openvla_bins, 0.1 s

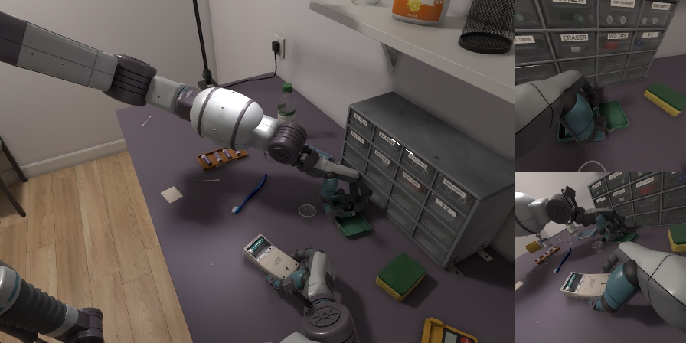R 63 221 795, -56 14 82, 67 -50 55, 37, tips 23 19 153, 23 96 155, 9 56 78. L 241 112 913, 23 96 15, -93 27 -24, 16, tips 25 -33 132, 26 -83 134, 9 -55 85. Camera 703, -3 -76 -65

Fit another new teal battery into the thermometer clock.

128 128 128 128 128 128 47 128 128 128 128 128 128 128 128 128 128 128 128 128 128 128 36 128 128 128 128 128 128 128 128 130
